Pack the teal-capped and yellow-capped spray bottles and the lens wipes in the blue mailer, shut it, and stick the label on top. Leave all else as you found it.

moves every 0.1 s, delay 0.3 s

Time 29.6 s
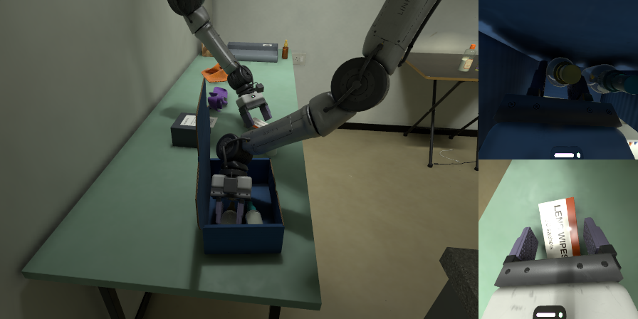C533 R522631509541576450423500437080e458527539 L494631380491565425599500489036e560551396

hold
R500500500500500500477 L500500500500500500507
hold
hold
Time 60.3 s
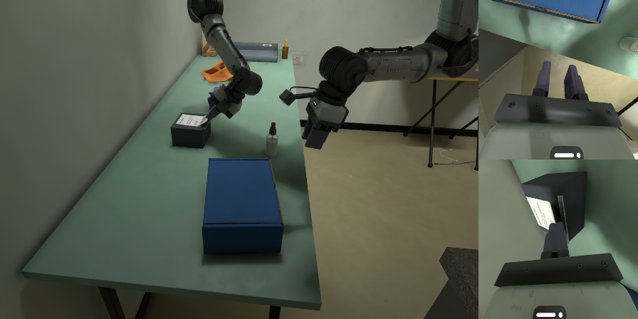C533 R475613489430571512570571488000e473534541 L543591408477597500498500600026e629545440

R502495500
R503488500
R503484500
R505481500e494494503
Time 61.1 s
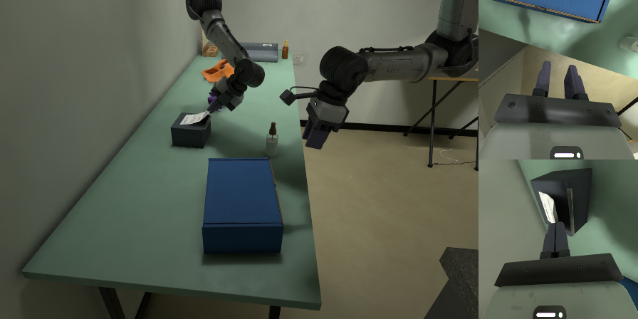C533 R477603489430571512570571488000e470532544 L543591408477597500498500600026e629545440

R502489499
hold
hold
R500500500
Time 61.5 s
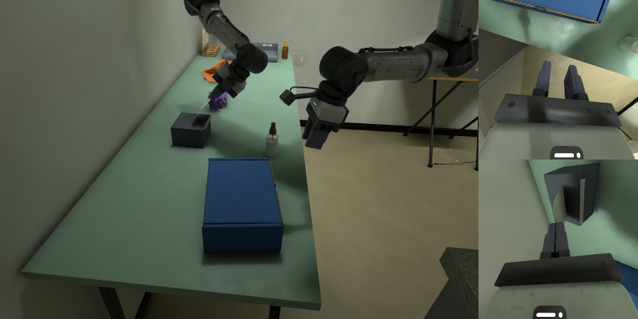C533 R479594488431571512570571488000e469529546 L543591408477597500498500600026e629545440

R500499499
R501494492500496499500
R503490483500491497500
R505490475500485496500
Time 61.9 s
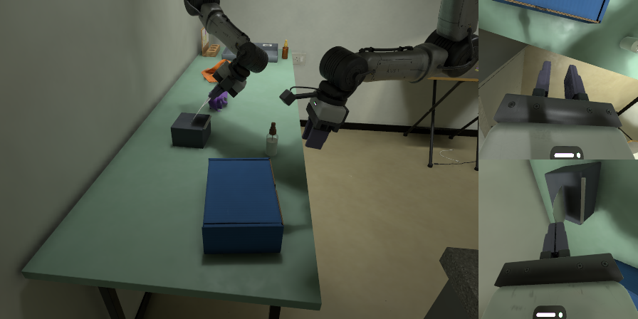C533 R479594488430571512570571488000e469529546 L543591408477597500498500600026e629545440

R507492470500482496500
R507494467500481496500
R507494466499481497500e490506484
R507495466499480498500 Le498500504
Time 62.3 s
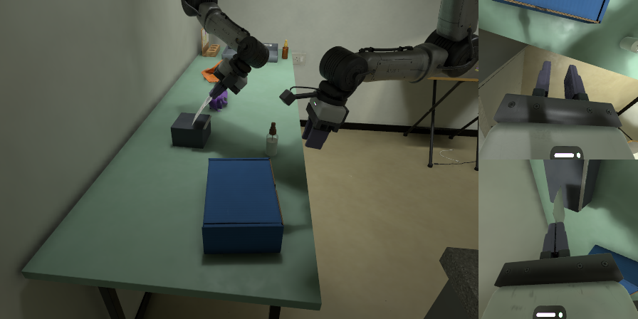C533 R480590479433574499574567502000e467530543 L543591408477597500498500600026e629545440

R507496466499480499500
R508496467499480500500
R508496466498481501500
R508495466498481502500
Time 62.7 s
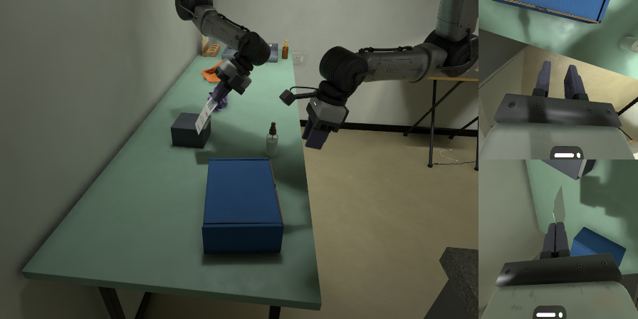C533 R483588464439576479573565523000e463533536 L543591408477597500499500600026e628545441

R507496467498481503500
R508496466499480503500
R508496465500480503500
R509496465501481502500e489503475
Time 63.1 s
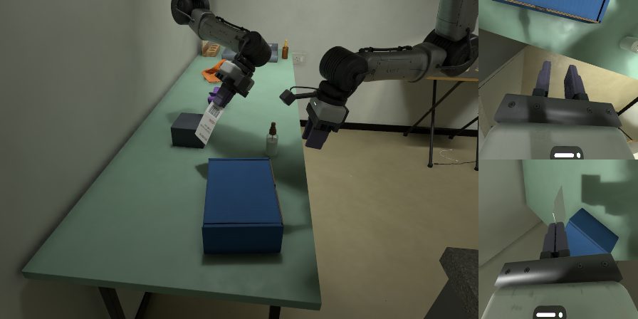C533 R486586449445574461561568541000e460535529 L543591408477597500498500600026e628545441

R510497466501481501500e488503474
R510498465501480501500e490502475
R511500465500480500500e490501475
R512500465499480500500e490500473
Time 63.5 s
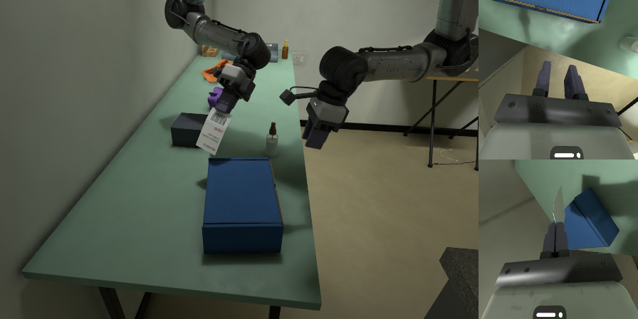C533 R490584434456572447545569557000e456537519 L543591408477597500498500600026e628545441

R512500465499481500500
R513500465499481499500
R513501465499480499500
R512503465499480499500
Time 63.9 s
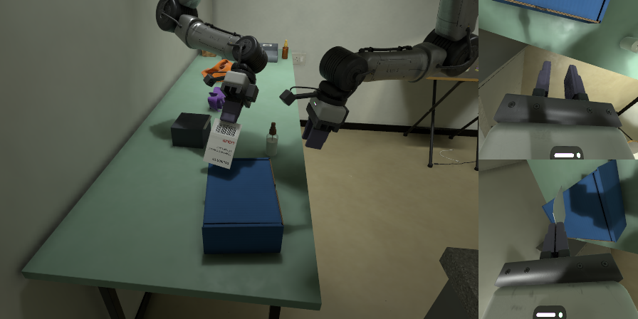C533 R494584419473572436526569567000e452538508 L543591408477597500498500600026e628545441

R512505467498481499500
R510508474498485499500
R507510483498489500500
R504507492
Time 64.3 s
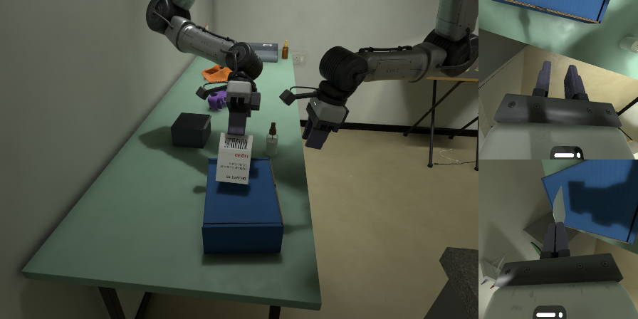C533 R499586404493571430506571570000e448536495 L543591408477597500498500600026e628545441

hold
hold
hold
R500510502
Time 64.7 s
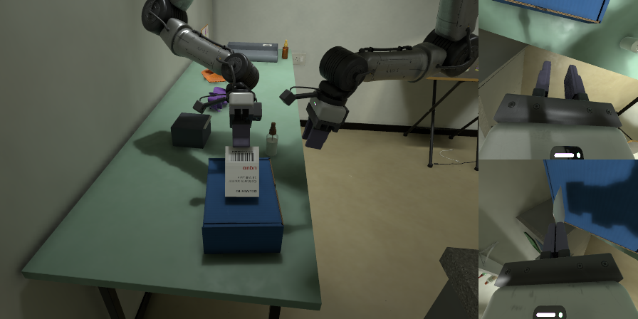C533 R501589399500569428499572569000e447536491 L543591408477597500498500600026e628545441

R500521505
R500524508e505504505
R499522509
R499520509
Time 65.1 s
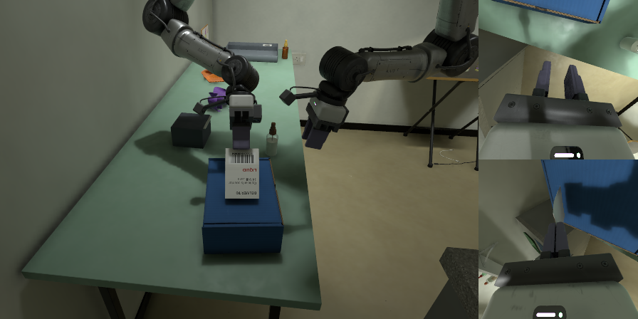C533 R501593400500569428499572569000e449537492 L543591408477597500498500600026e628545441

R500519510
R500517509
R500515508
R500512506
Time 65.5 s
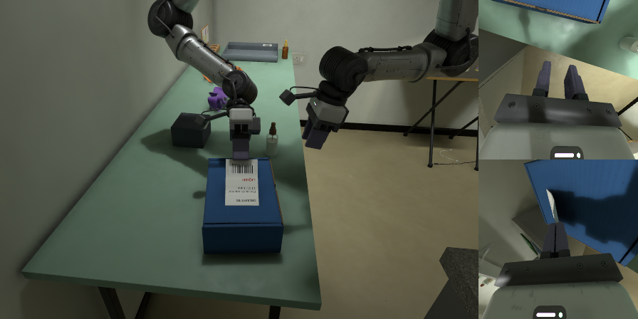C533 R501602404500569428499572569000e451539495 L543591408477597500498500600026e628545441

R500511505
R500507503
hold
hold
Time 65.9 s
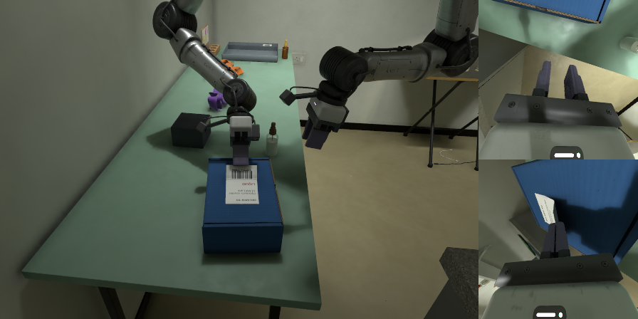C533 R501607407500569428499572569000e454541497 L543591408477597500498500600026e628545441

hold
R500500500500499500514
hold
hold
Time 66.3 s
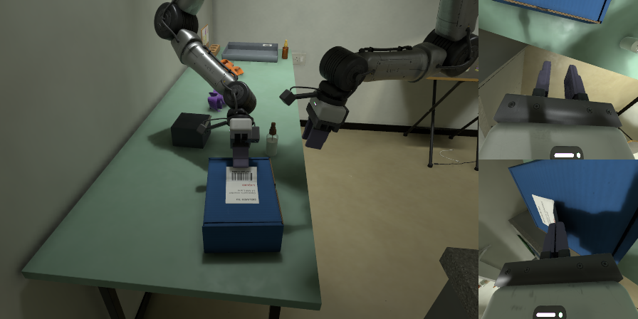C533 R501608407500569428499572569000e454541497 L543591408477597500498500600026e628545441

hold
hold
hold
hold
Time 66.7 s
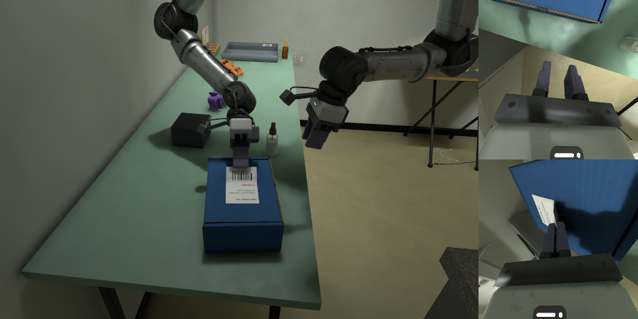C533 R501608407501569428499572569011e454541497 L543591408477597500498500600026e628545441

hold
R499499506
R499498512
R499497517
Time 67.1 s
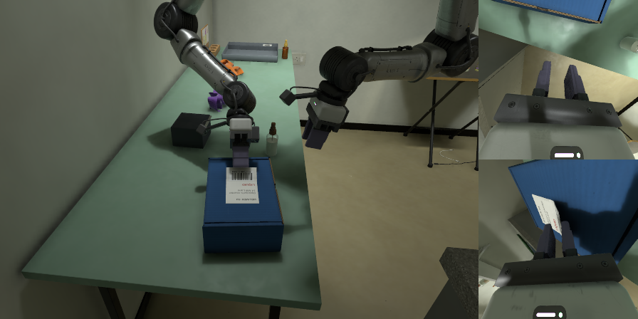C533 R501608407501569428499572569014e454541497 L543591408477597500498500600026e628545441

R499497516
R500497503
R501500490
R501504479
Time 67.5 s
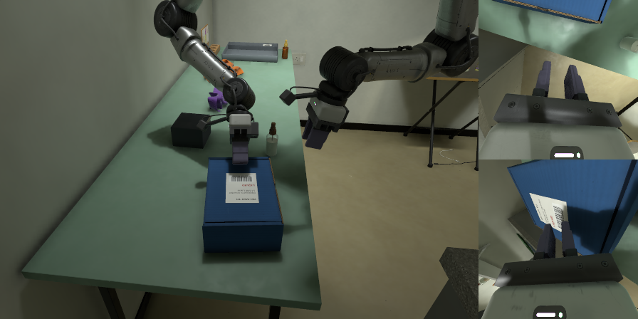C533 R501607413501569428499572569014e453539502 L543591408477597500498500600026e628545441

R501509476
R501513482
R501514490
R500510497
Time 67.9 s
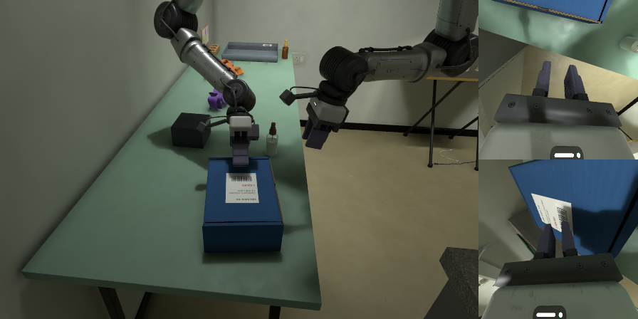C533 R501609406501569428499572569014e454541497 L543591408477597500498500600026e628545441

R500503500
R500497500
R500492496
R500492483
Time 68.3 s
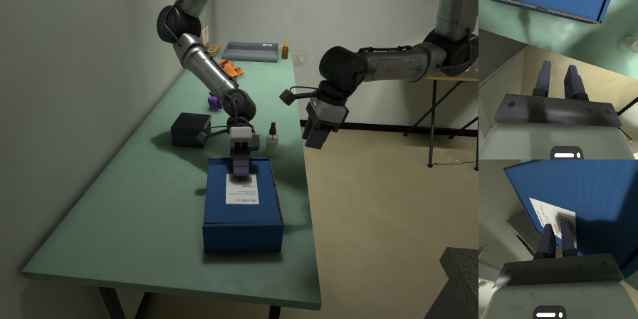C533 R501612403501569428499572569014e456543494 L543591408477597500498500600026e628545441

R501497472
R501505476
R501510489e504502487
R500509499
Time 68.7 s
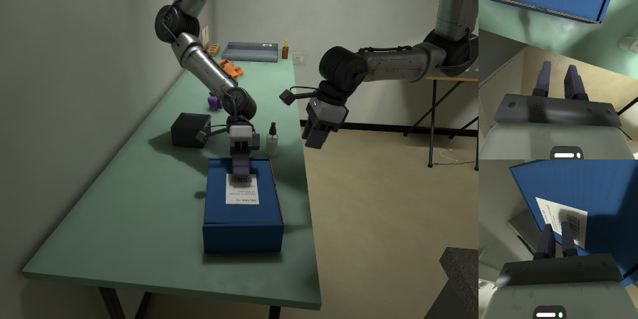C533 R501610397501569428499572569014e456542489 L543591408477597500498500600026e628545441

R499502499
R499497498
R499491495
R500492483
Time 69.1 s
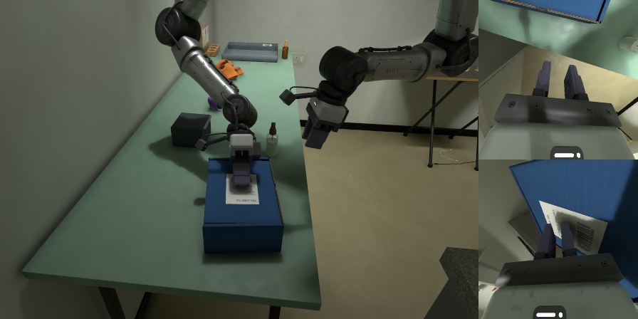C533 R501612394501569428499572569014e457543486 L543591408477597500498500600026e628545441

R502497472
R502505476
R501510489
R499509499
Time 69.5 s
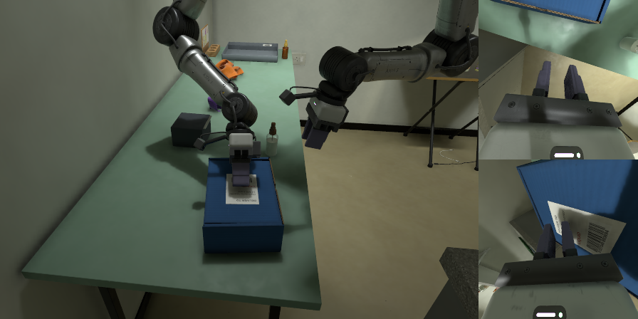C533 R501610386501569428499572569014e457542480 L543591408477597500498500600026e628545441

R500502500
R500497499
R500492498
R500492498
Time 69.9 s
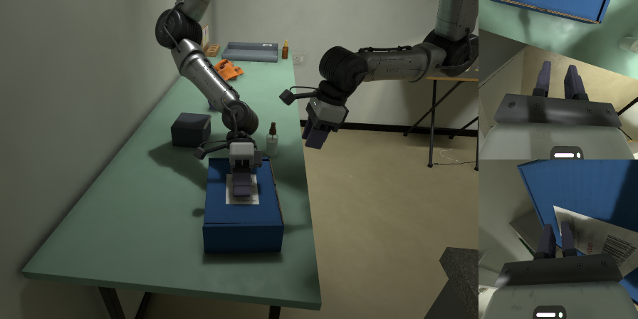C533 R501612384501569428499572569014e459543477 L543591408477597500498500600026e628545441

R500496500
hold
hold
R500488500500500500540 L500500500500500500540
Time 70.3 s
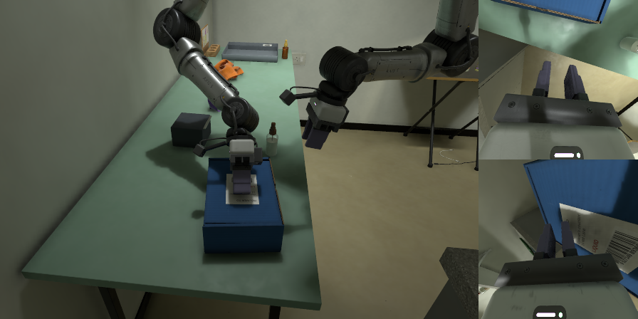C533 R501609384501569428499572569014e458542477 L543591408477597500498500600026e628545441

R500474501500500500540 L500500500500500500540
R499463507500500500540 L500500500500500500540
R499458515500500500540 L500500500500500500538
R499456522500500500540e477484514
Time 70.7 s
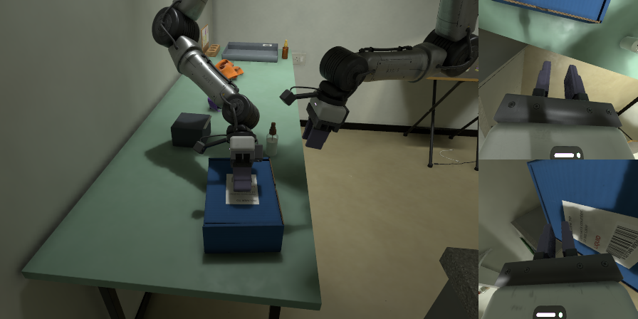C533 R502604384501569428499572569016e455541478 L543591408477597500498500600032e628545441

R499458524500500500536
R499466520
R500476515
R500487507
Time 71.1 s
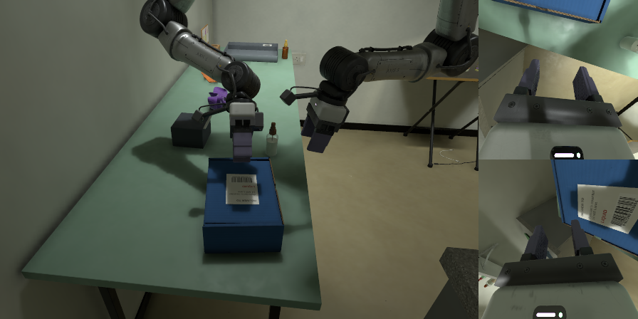C533 R501586392501569428499572569052e446535483 L543591408477597500499500600068e628544441

hold
hold
hold
hold
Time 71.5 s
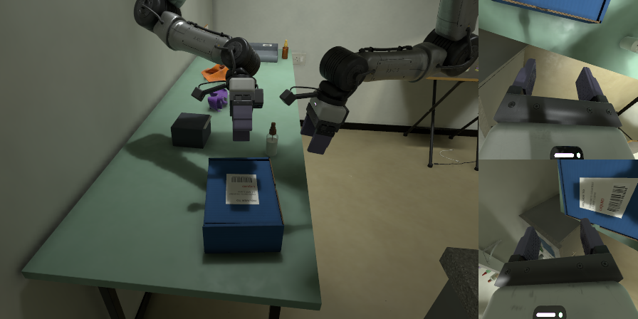C533 R501579397501569428499572569070e444533486 L543591408477597500499500600070e628545441

hold
hold
hold
hold
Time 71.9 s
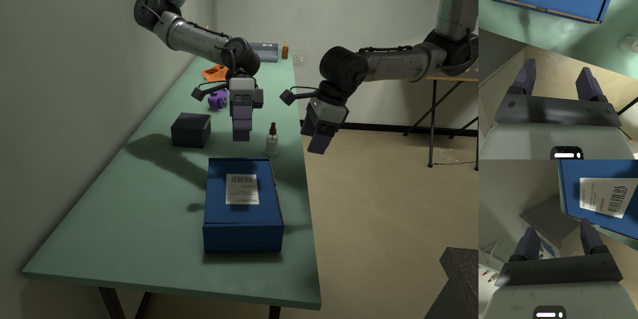C533 R501579396501569428499572569070e444533486 L543591408477597500499500600070e628545441

hold
hold
hold
hold
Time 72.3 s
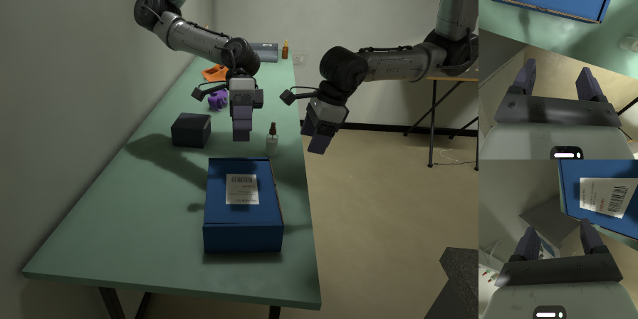C533 R501579396501569428499572569070e444533486 L543591408477597500498500600070e628545441

done
